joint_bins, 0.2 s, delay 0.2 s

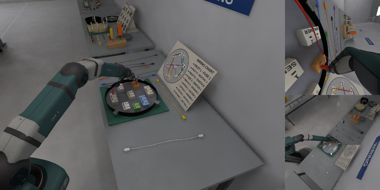R joints 15 65 58 3 -56, 838 -223 88, 30 -59 -75, 89 45 0, 0, tips 14 42 125, 16 56 126, 7 43 71. Torso joints 625. Base. Camera -112 -403 766, 76 11 -65, 14 -99 0

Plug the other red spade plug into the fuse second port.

128 129 128 126 127 0 128 128 128 129 127 128 128 128 127 128 128 128 128
